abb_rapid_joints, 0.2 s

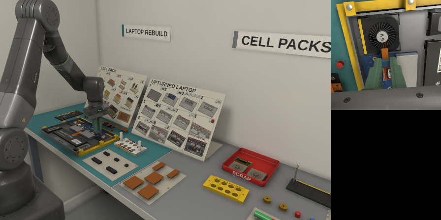R joints -29 43 91 0 46 -61, 512 182 43, 0 0 -100, -100 0 0, 13. Torso joints 445. Base. Camera -93 -727 553, 73 59 -35, 64 -77 3
MoveAbsJ [-29.5,43.0,91.0,0.2,45.7,-60.6], vmax, fine, tool0;
g_MoveTo 12.5;
Set_torso [444.9];
Set_base [0.0,0.0,0.0];

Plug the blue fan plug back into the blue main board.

MoveAbsJ [-29.5,43.2,91.0,0.2,45.5,-60.6], vmax, fine, tool0;
g_MoveTo 0.0;
Set_base [0.0,-0.2,0.0];
